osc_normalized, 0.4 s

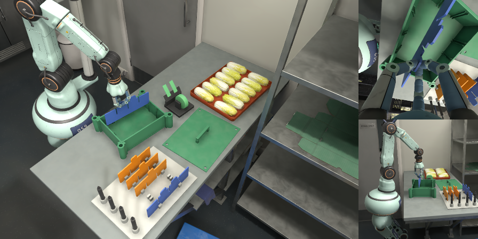R 272 126 179, 1 6 -100, 98 -18 0, 0, tips 0 -9 146, 6 5 144, -5 5 145. Base. Camera 1104 -469 1152, -42 53 -74, 78 63 1

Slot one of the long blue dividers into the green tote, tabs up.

[-0.006, -0.024, -0.071, 0.046, 0.000, 0.000, 0.54, 0.000, 0.000, 0.000, 0.000, 0.000, 0.000, 0.000, 0.000, 0.000, 0.000, 0.000, 0.000]
